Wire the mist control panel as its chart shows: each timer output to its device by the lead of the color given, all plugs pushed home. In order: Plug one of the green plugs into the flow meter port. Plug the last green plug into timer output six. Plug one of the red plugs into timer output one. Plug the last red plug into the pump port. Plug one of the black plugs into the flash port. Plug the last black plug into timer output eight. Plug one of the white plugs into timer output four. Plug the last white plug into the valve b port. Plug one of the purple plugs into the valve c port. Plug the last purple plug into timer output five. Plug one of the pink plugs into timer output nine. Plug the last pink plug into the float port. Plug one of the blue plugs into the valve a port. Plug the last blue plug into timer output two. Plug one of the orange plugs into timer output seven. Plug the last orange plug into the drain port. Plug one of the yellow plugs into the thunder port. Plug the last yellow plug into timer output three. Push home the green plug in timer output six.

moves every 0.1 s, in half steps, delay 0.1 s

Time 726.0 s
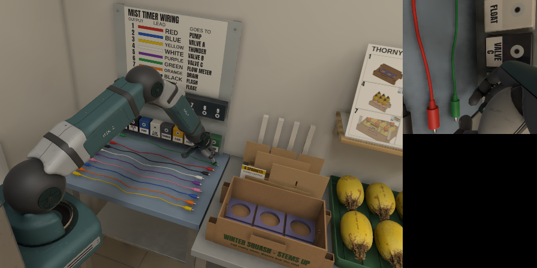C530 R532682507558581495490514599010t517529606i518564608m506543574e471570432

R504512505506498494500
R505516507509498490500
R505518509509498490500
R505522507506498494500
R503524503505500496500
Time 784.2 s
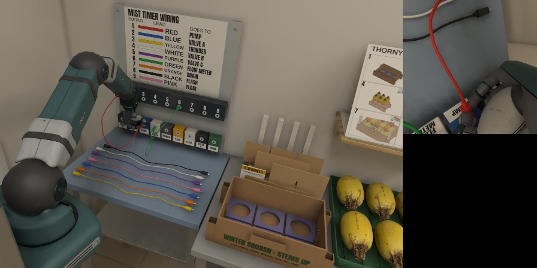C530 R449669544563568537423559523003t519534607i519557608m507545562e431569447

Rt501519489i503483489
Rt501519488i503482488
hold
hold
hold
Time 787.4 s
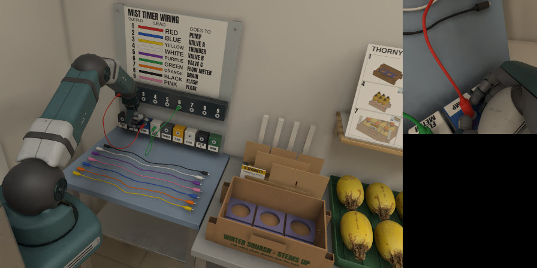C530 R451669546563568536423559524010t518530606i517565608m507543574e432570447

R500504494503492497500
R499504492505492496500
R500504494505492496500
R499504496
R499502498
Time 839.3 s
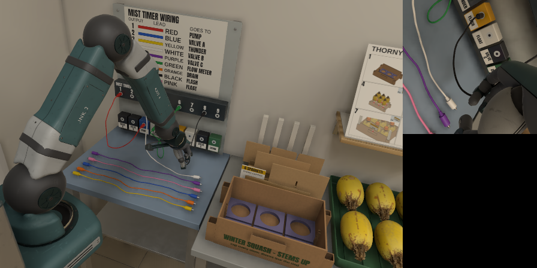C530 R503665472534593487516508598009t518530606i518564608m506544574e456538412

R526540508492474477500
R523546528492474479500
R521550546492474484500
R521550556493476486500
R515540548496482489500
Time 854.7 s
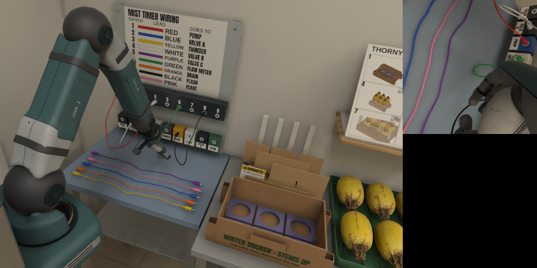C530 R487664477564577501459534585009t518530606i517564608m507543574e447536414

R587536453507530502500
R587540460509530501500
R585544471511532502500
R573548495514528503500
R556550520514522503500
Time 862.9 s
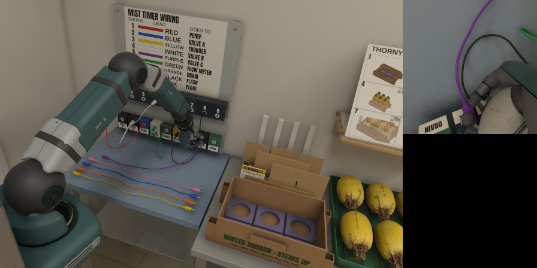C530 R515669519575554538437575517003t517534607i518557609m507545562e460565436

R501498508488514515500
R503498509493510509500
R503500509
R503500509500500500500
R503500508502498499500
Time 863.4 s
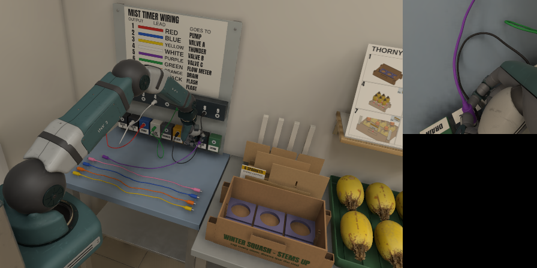C530 R516669521573563527432571518003t517534607i518557609m507545562e461569438

R503500508503496497500
R503498508504494494500t501511495
Rt501513494i502488493
R501498504503498497500t502515492i503486491
Rt502517491i504485490
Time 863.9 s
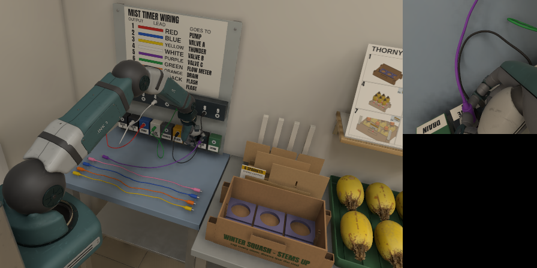C530 R516669522574560531433572517002t518534607i518558609m507545562e461569438

Rt502518490i504483489
R503498503500500500500t502520488i504482488
R506496506
R507496508
R509496512
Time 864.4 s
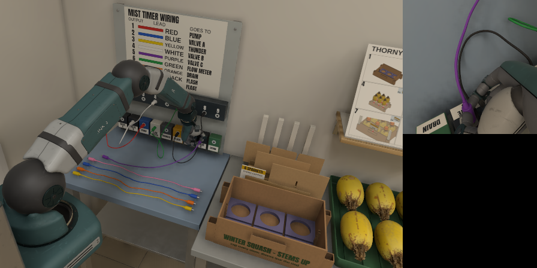C530 R516669522574560531434573517002t518534607i519558609m507545562e461569438

R509496514
R511496517
R511496519
R509496518
hold
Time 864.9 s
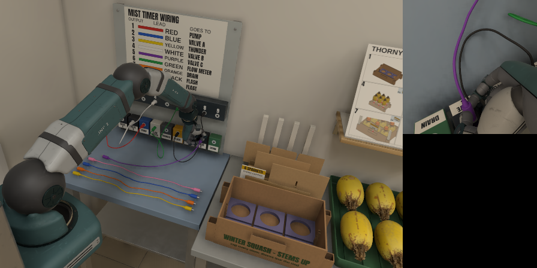C530 R517669524574560531434573517002t519535606i519558609m507545562e461571439

hold
R507494508
R505494502
R504496499t501518489
R503496497t500513492i502486491m500499503
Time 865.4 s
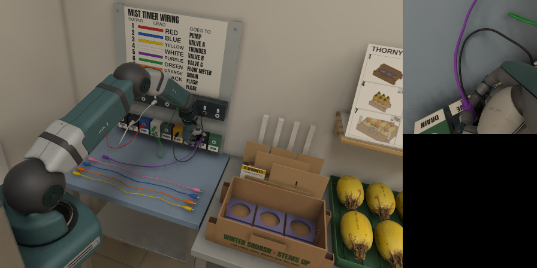C530 R517669524574560531434573517002t519535606i518559609m507545562e461571439

Rt499504498i501496496m500498507
Rt499496500i498503498m500500508
Rt499495500i495505499m499501507
Rt499495501i497504499m499500505
R497498499t500497501i498503500
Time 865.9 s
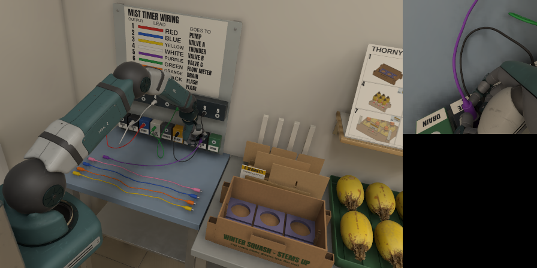C530 R518669524574559531434573518006t518532606i518562608m506544572e461570438

R490494489t500499500
R480488475i500499500m500500501
R476476464501502502500t500501500i500499500
R473462456501506502500t500503499i500498499m500500499
R472450442503510503500t500501500i500499500m501500500
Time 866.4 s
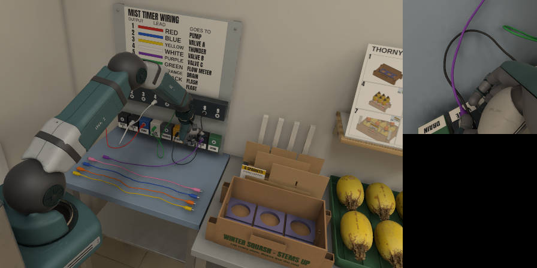C530 R513665517574560531434572519008t518531606i518564608m506543574e459563435

R474442429503514503500m500500501
R476438422504516505500m500500501
R476438422504516505500t500497500i500501500
R471438421505518507500
R466444425505522509500t500498500i500501500
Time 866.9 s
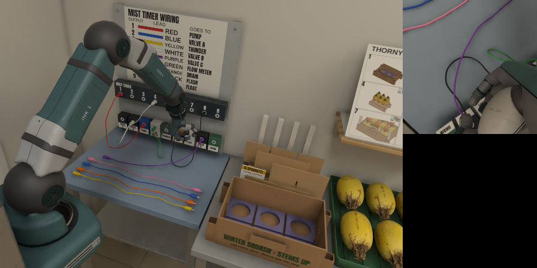C530 R506649498576561524435569531008t518531606i518563608m506543574e452542421

R459464445508526510500
R453486470511528513500
R450506491512530515500
R448518502512530517500
R447520507514530516500
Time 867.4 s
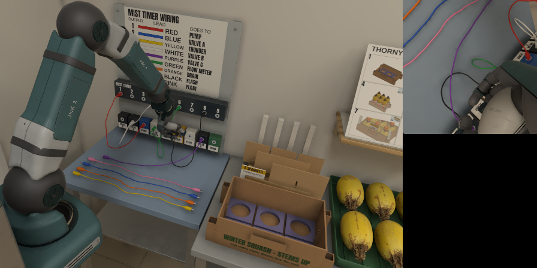C530 R492644487572569510439556556009t518529606i518564608m506543574e444532409

R446520509514530516500
R445520507513528519500
R445520507513528519500
R445520507515528518500
R445520507513526519500
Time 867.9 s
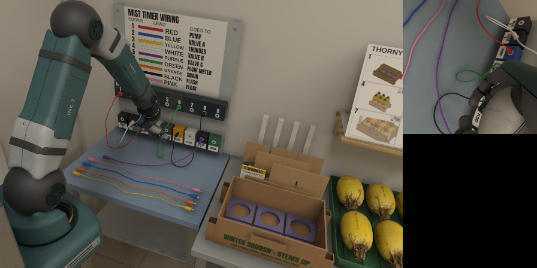C530 R477650488561579502450537578009t518529606i518564608m506543574e440532411

R445520507513526519500
R447520507514526520500
R447518507514526520500
R447520507512526521500
R449520506512526521500
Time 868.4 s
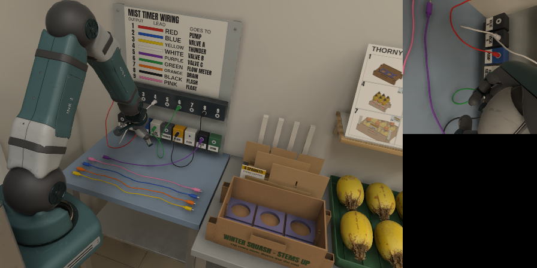C530 R464655490547588499465520591009t518529606i518564608m506543574e437532413

R449520506513526523500
R448520504511526524500
R448520504511524524500
R448520504511524524500
R448520504511524524500
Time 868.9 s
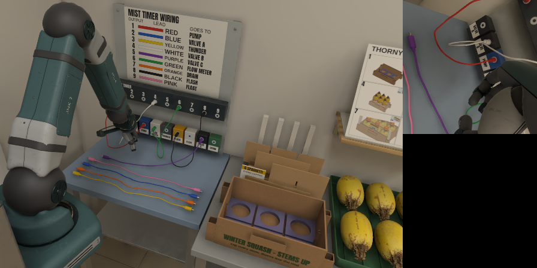C530 R448662491524597500488503599009t518529606i518564608m506543574e434535417

R450520503511524524500
R448522504511524526500
R449522506510524526500
R450522503510522526500
R450520503510522526500
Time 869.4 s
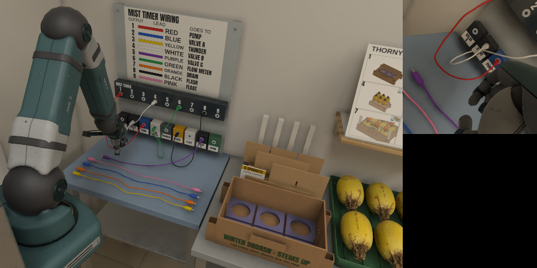C530 R435667493503600506509494599009t518529606i518564608m506543574e431537421

R450520503508522527500
R450522503508522527500
R450522503508520529500
R453522504508520529500
R458524507507520530500
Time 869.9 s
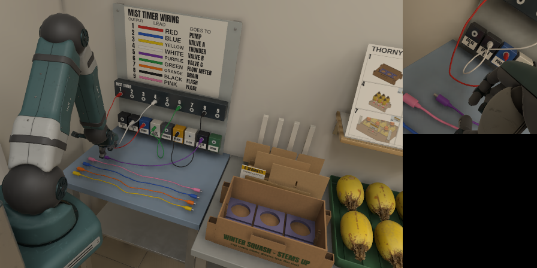C530 R420674494476596517534492594009t518529606i518564608m506543574e426543429

R469528514506522528500
R483530523505522526500
R496532529504522524500
R505532532503520520500
R508526529504516516500
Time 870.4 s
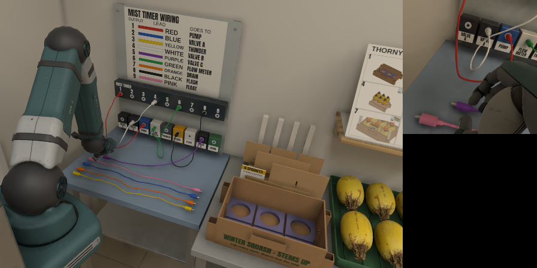C530 R415681500460588527552498585009t518529606i518564608m506543574e424551436

R508516521503512509500
R505508509
hold
R502498499500500500500
hold
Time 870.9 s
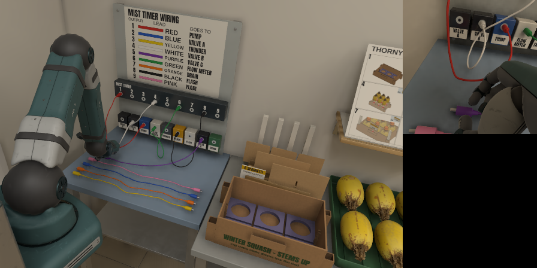C530 R416684504457585531558500582009t518529606i518564608m506543574e425556440

R503500501
R505508507500502500500
R507514514
R507518514
R508520510
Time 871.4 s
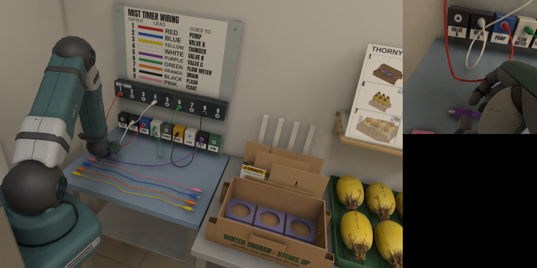C530 R417687506457585531558500581009t518529606i518564608m506543574e425559441

R505520507
R503518501
R503510501
R502504499
hold
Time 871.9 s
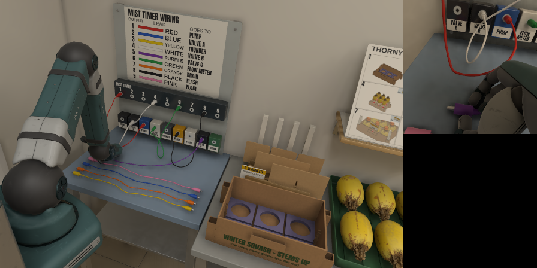C530 R418690507457585531559500581010t518529606i518564608m506543574e426562443

Rt500505500i501495500
hold
Ri500495500
Ri500495500
Rt499501499i500497499
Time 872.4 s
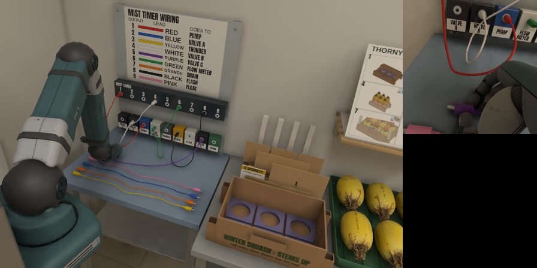C530 R418690507457585531559500581004t518533607i518560608m506543574e426562443

Rt501509495i502490494m500500497
Rt501517491i503484490
Rm500500497
Rt501512494i502489495m500500497
Rt500508496i500493497m500500497
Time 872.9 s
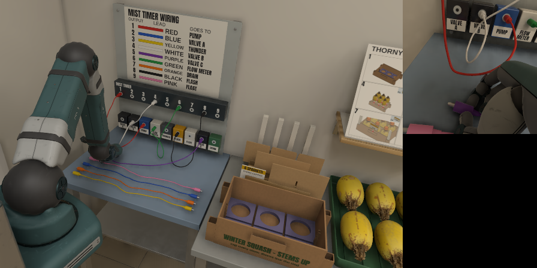C530 R418690507457585531559500581001t518534606i520557607m506543571e426562443

Ri499492497m500500497
Ri499492496m500500497
Rt500509496m500500497
R499498498t501512494i502489494m500500497
R497486491498504505500t500509496i501492496m500500497
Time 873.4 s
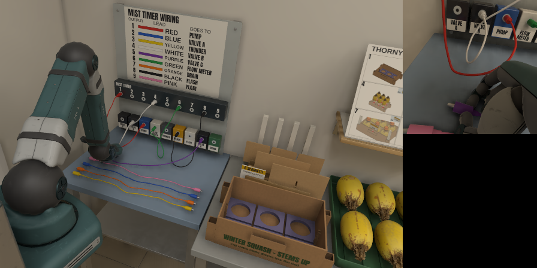C530 R418690507457585531559500581001t518534606i519557607m506543565e426562443

R495468481495508510500m500501498
R492448467492512514500i501492496
R491432458489514517500m500501499
R502428465488520519500t501510495i501491496
R517430477488524519500t501512493i502489494
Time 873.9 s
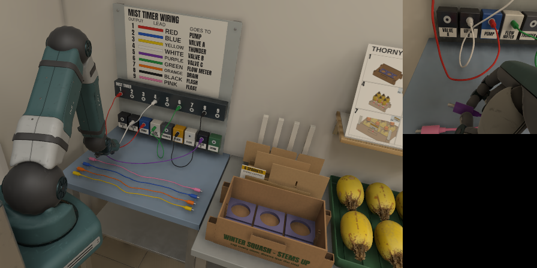C530 R417675499450581531568514572002t518534607i519557608m506545563e425547432

R533438492488528519500t502514493i503487493
R544444503489530517500t502516491i503486491
R551448511491530516500t502515492i503487492
R553448512491530516500t501513493i502489493
R555448510490530514500t500509496i501492496m500501499
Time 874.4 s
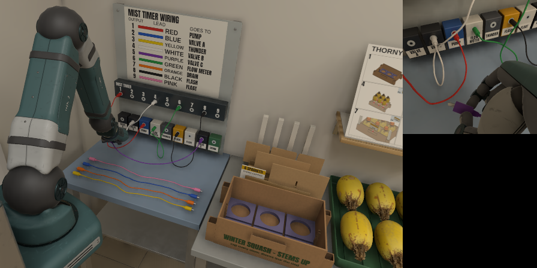C530 R427661499447576537580531551002t518534607i519556608m506545563e428537421

R557448509490532514500t500510495i500491495
R557450511491532516500t501509495i498492496
R556448514491532516500t502511494i502490495m500500501
R555448512490532514500t502513493i502489494
R557448509492532514500t502511494i501490494
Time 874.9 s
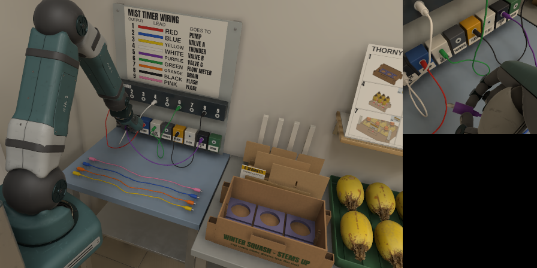C530 R443645503449571548585549519002t517534607i520556608m506546563e433531411

R557448509492532514500t502513493i501489493
R557448511492532514500t502515492i503487492
R558448513492532514500t502517490i503486491
R557452516492532514500t502518489i503484490
R556466526492532514500t502519489i504483489
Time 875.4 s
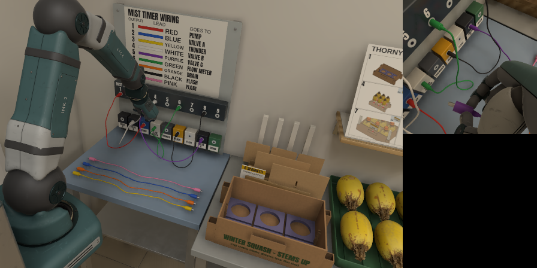C530 R457632506455569557580559492002t518534607i519556608m506545563e435529407

R556486541492530514500
R547514559493524511500
R535538568496516508500
R528544566498512505500
R522536560499508503500
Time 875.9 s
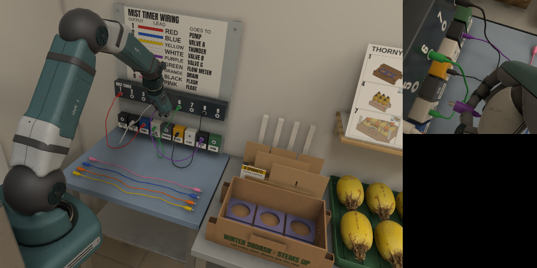C530 R470635522462568562569566470002t518534607i519556608m506546563e442540422

R517522547501504502500
R512508534
R507502519
R502500506500500500500t502517490i504484490
Rt501516491i503486491m500500499
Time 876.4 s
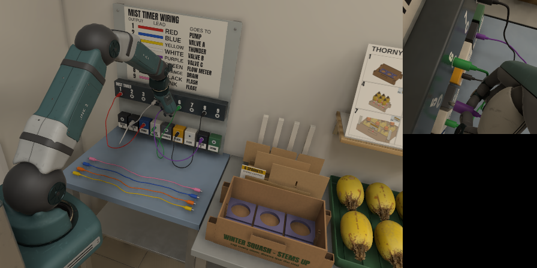C530 R472638531462568563568566469002t518534607i519556608m506546563e444546428

Rt501511494i502489494
Rt501509496i502491496
R501500502500502500500
R501498508499504503500
R500496513497504503500
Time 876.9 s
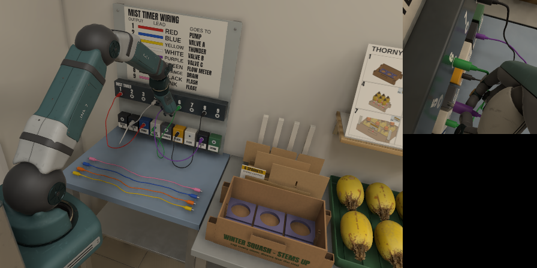C530 R473638531463568563567567467002t518534607i520556608m506545562e444547429

R502498512t501511494i501490494
R502500510m500500501
R503500509t501510495i501491495
R503500509
Rt501511494i502489494
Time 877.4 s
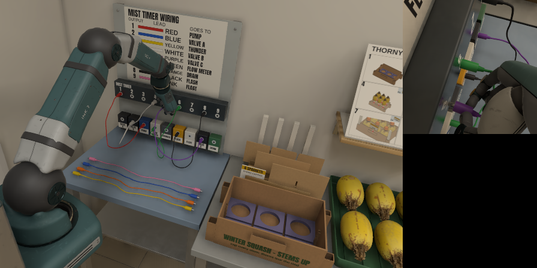C530 R473638533463569563566567466002t518534607i519556608m506545563e445549431

R502498506500502500500t501513493i501488493
Rt501515492i499486491
R505492509502502499500t502517490i496485489
R504494505503504501500t503518490i497483488
R503498501t504518489i501481487
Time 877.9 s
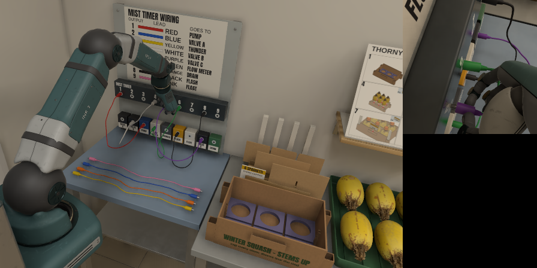C530 R474638534464568564564568464001t515535606i519557608m506546563e445550431

R503500501
Ri503482488
hold
hold
hold
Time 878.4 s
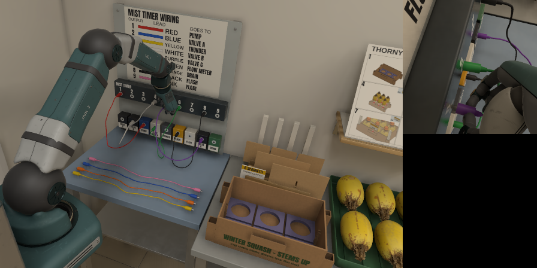C530 R474638534464568564564568464001t514535606i519556608m506546563e445550431

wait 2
R503498503
R505498507
R503498509
R505498513
R505498515
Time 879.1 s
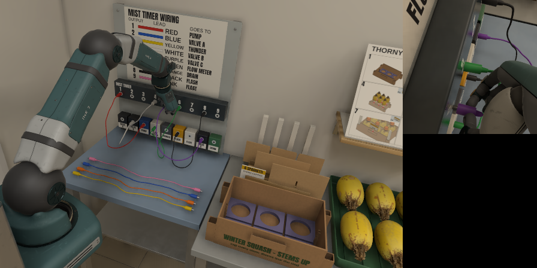C530 R474638535464568564564568464001t513535606i519557608m506546563e445550432

R505498515502500499500
R505498515
hold
hold
hold
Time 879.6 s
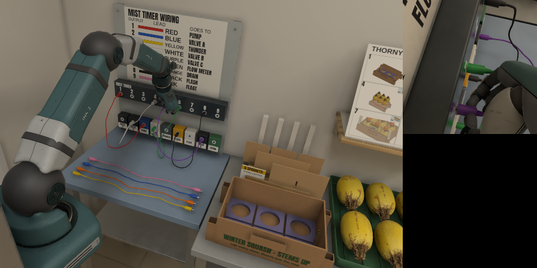C530 R475638536465568565564568464000t513536606i519557608m506546563e446551433

hold
R501498502
R499498496
Rt506513493i503487492m500499502
Rt504504497i500498497m500498507
